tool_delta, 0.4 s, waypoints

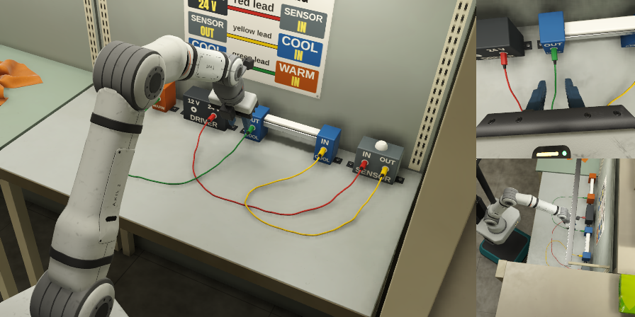R 34 803 1183, 19 91 38, 90 0 -44, 32. Camera 917, 2 61 79, 100 -4 0

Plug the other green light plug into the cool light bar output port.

R457500459500499500500
